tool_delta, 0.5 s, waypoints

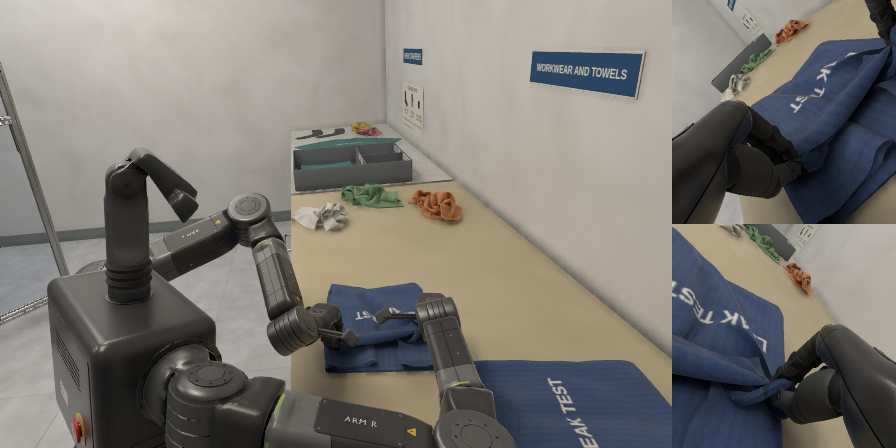R 167 615 857, 6 93 37, 15 -38 91, 2, tips 14 37 124, 21 53 126, 4 56 126, -12 45 121, -27 49 109. L -42 616 832, 12 93 36, -29 38 -88, 0, tips 18 -40 124, 23 -54 127, 5 -47 126, -13 -47 122, -28 -49 109. Base. Camera 1458, -2 37 93, 100 6 0

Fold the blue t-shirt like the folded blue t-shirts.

R499497502501500500498t503512495i500500499m500502498r499511501l497512501 L500502502500500500500t498491495i498503497m499492499r499489501l498488501 B500500500
